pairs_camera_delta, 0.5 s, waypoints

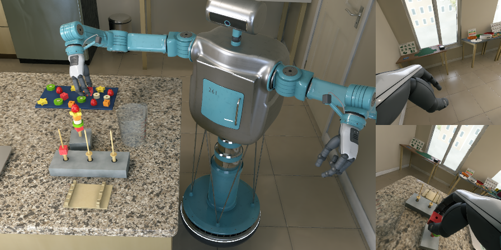R -376 -131 1364, 23 78 58, -9 61 -79, 21, tips 16 27 124, 21 63 126, 4 64 125. L 373 120 1001, -52 70 48, -12 -62 78, 14, tips 15 -27 124, 15 -67 125, 7 -44 74. Base. Camera 991, 4 -78 -62

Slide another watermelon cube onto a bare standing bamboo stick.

R: position x=+99 y=+106 z=-117 rotation rx=+0.0 ry=-5.0 rz=-3.6 grip=-14 thumb thumb_x=+1 thumb_y=+7 thumb_z=-1 index index_x=+0 index_y=-5 index_z=-1 middle middle_x=+0 middle_y=-1 middle_z=+0 | L: position x=+0 y=+0 z=+0 grip=+1 thumb thumb_x=+0 thumb_y=+0 thumb_z=+0 index index_x=+0 index_y=+1 index_z=+0 middle middle_x=+0 middle_y=+0 middle_z=+0 | base forward=+0 left=+0 turn_left=+0.0
